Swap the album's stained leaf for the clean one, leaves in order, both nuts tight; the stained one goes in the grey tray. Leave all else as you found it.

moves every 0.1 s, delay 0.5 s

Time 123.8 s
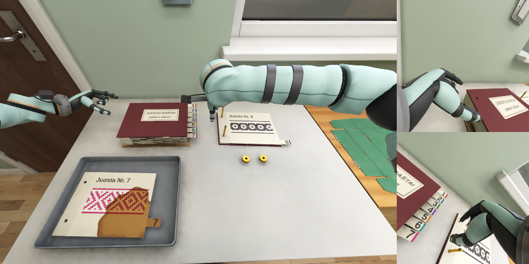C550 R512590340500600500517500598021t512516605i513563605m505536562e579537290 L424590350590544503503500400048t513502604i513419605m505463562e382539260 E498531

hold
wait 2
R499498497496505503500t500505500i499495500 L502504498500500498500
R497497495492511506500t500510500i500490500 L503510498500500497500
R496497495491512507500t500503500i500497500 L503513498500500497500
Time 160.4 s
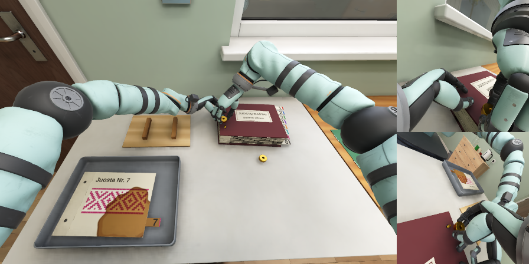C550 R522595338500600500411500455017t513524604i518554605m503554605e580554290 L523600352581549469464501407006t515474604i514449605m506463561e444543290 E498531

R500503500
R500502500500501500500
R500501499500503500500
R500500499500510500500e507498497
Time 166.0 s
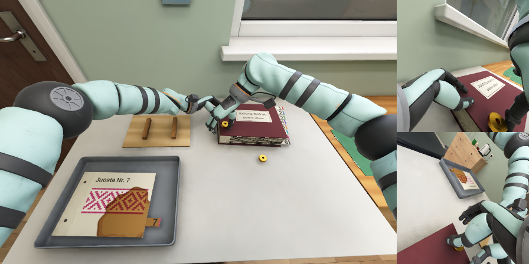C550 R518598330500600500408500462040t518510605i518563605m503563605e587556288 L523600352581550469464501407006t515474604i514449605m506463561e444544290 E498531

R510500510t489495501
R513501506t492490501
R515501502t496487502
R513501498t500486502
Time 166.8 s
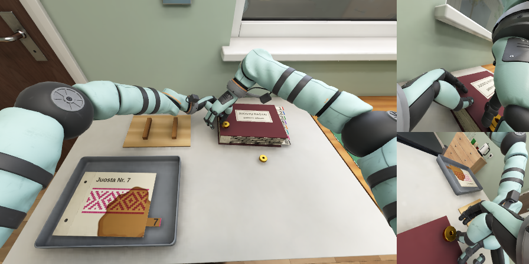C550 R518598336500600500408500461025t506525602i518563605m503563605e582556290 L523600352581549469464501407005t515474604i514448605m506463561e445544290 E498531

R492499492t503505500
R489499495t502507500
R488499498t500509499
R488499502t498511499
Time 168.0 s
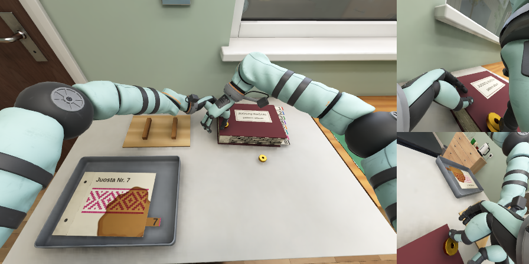C550 R515598333500600500408500462027t518523604i518563605m503563605e583556290 L523600352581550469464501407005t515473604i514448605m506463561e444544290 E498531

R511500494t505488502
R510499496t508491502
R509499500t507496501
Rt505501500
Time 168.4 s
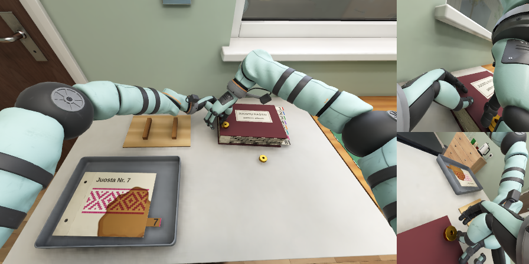C550 R518598336500600500408500462024t505526602i518563605m503563605e582556290 L523600352581549469464501407005t515473604i514448605m506463561e445544290 E498531

Rt502504500
R500499500t501504500
Rt500503500
R499499499
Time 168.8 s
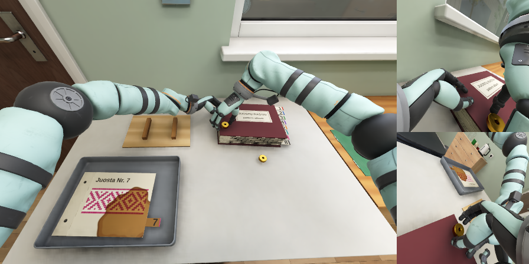C550 R522598335500600500408500461038t509512604i518563605m503563605e586556288 L523600352581550469464501407005t515474604i514449605m506463561e444544290 E498531

R495499498
R492499497
R494499494
R497499490t500501500
R495499489
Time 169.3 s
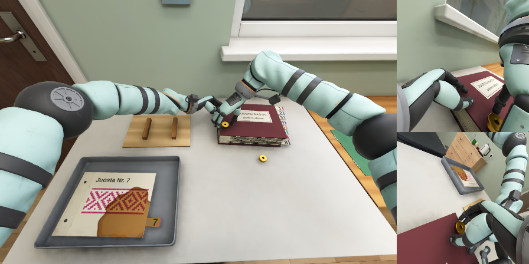C550 R523598335500600500408500461035t513515605i518563605m503563605e586556288 L523600352581550469464501407005t515474604i514449605m506463561e444544290 E498531

R491499491t502505500
R488499495t500507500
R486499498t499509499
R487499502t496510499
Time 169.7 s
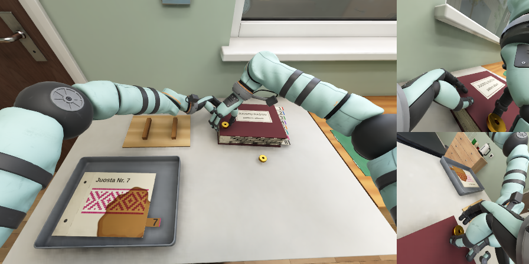C550 R521598333500600500408500461038t511512605i518563605m503563605e586557288 L523600352581549469464501407005t515474604i514449605m506463561e444544290 E498531

R490499506t493510499
R494499509t490508499
R499500511t489503499
R504500511t491498499
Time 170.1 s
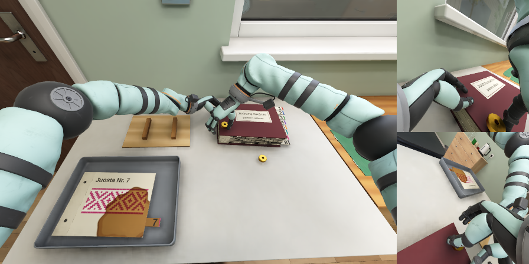C550 R517599331500600500408500462040t518510605i518563605m503563605e586557288 L523600352581550469464501407005t515474604i514449605m506463561e444544290 E498531

R509500509500500500500t494495500
R512500505t497492501
R513500501t500491502
R511499497t502490502
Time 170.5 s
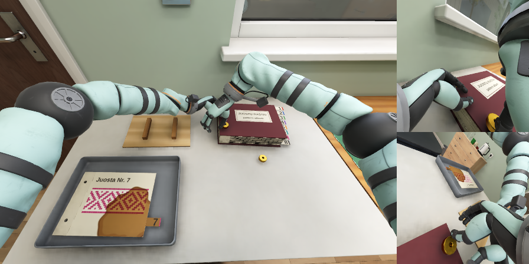C550 R514598334500600500408500462025t514525603i518563605m503563605e582557290 L523600352581549469464501407005t515473604i514448605m506463561e444544290 E498531

R509499493t505492501e508497497
R505499490t507495501e508497497
R500499488t507498500
R495499490t505501500
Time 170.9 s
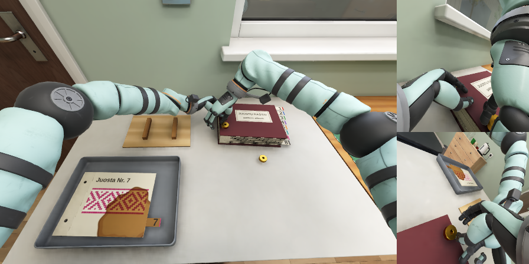C550 R518599336500600500408500462027t506523603i518563605m503563605e581557290 L523600352581549469464501407005t515474604i514449605m506463561e444544290 E498531

R491499492t504503500
R489499495t502504500
R487499498t500507500
R488499502t498509500
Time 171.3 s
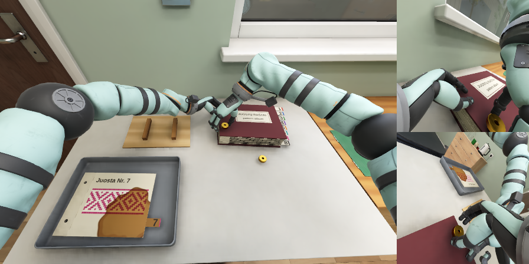C550 R521599334500600500408500462038t510512605i518563605m503563605e586556288 L523601352581550469464501407005t515474604i514449605m506463561e444544290 E498531

R490499506t494510500
R493499509t491509499
R498499511t487509499
R503499511t485505499 L501504497
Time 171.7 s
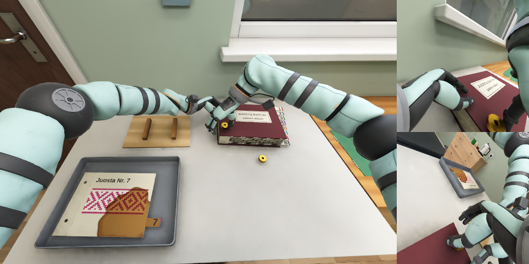C550 R518599331500600500408500462042t518508605i518563605m503563605e586557288 L523601352581550469464501407005t515474604i514449605m506463561e444544290 E498531

R508500510t486498500
R513501507t489492501
R515501503t493487502
R514501498t498484503
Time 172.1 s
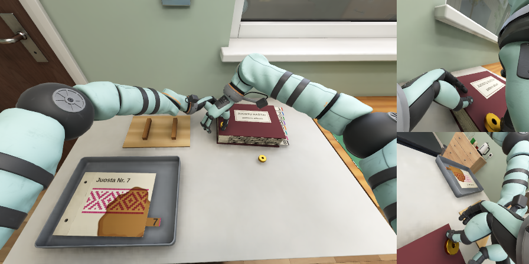C550 R514599333500600500407500462030t523520604i518563605m503563605e582557290 L523601352581550470464501407004t514472604i514448605m506463561e444544291 E498531

R511500493t503483503
R506499490t508488502
R501499488t510493501
R496499489t508499500
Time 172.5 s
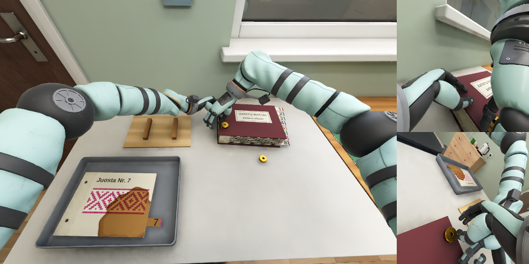C550 R518599336500600500408500462021t506529601i518563605m503563605e581557290 L523601352581549469464501407004t515473604i514448605m506463561e445544290 E498531

R492499492t505504500
R489499495t502506500
R488499498t500507500
R488499502t498508499
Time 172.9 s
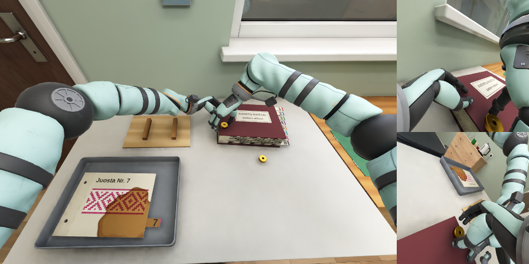C550 R521599333500600500408500462039t507511605i518563605m503563605e586557288 L523601352581550469464501407004t515473604i514448605m506463561e444544290 E498531

R490499506t496508499
R494500510500500500500t492507499
R499500513t491503500
R505500512t491498500
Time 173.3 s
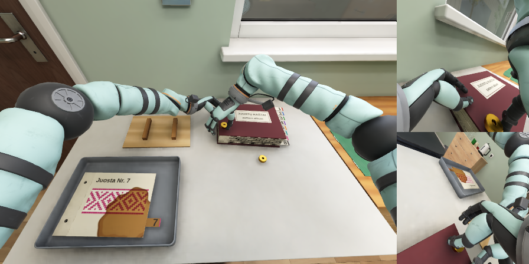C550 R517599331500600500408500462040t516510605i518563605m503563605e586557288 L523601352581550469464501407004t515473604i514448605m506463561e444544290 E498531

R510500510t492494501
R513500506t495491501
R515500502t497488502
R515500496t501487502
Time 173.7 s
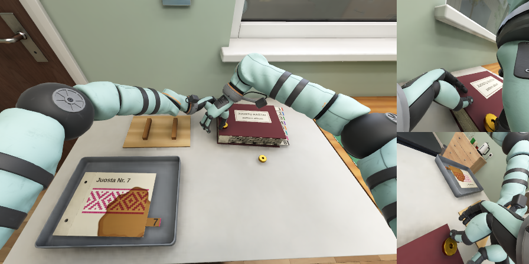C550 R514599334500600500407500462027t517523603i518563605m503563605e582557290 L523601352581550470464501407004t515472604i514448605m506463561e444544291 E498531

R514501493t504484502
R512501496500498500500t509483502
R509500500500495500500t510491501
Rt505501500
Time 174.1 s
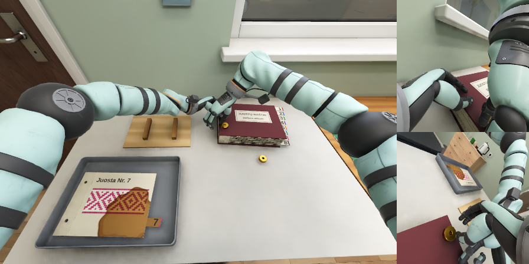C550 R518599337500600500408500462024t506526602i518563605m503563605e581557290 L523601352581549469464501407004t515472604i514448605m506463561e445544290 E498531

Rt502506500
hold
Rt501513498i500492498m501496499
Rt502525494i499482496m501490498
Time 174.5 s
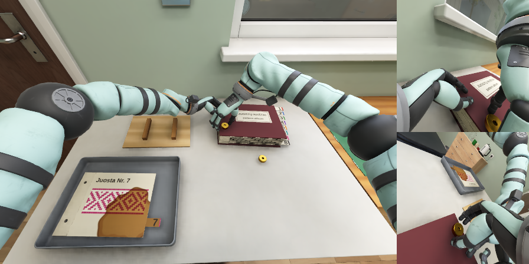C550 R522599336500600500409500460039t510511605i518563605m503563605e584558289 L523601352581550469464501407005t515473604i514449605m506463561e444544290 E498531

R501499500t502525493i499481495m501489497
Rt501521493i500485496m500490498
Rt501517495i500487496
Ri500486496
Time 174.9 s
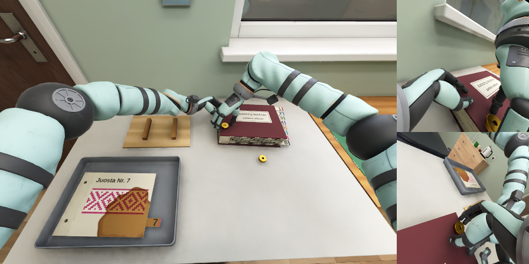C550 R523600336500600500409500458036t513514605i518563605m503563605e584558289 L523601352581550469464501407005t515473604i514449605m506463561e444544290 E498531

hold
Rt501520493i499485495m500493498
hold
R500499499500501500500
R500499500500508500500
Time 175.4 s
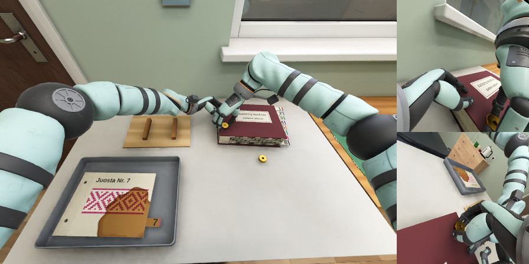C550 R523600336500600500409500458017t514524603i518554604m504554604e584558289 L523601352581550469464501407005t515473604i514449605m506463561e444544290 E498531

R499499500500517500500t501517494i499487496m501495498e513498495
R500499500500524500500t501514496i499489497m501496499
R500499500500528500500t503516495i498488497m500495499
R500500500500532500500t505519494i498487496m500494498
R500500501500535501500t506521493i498485495m500493498
R501500501500538500500m500493497
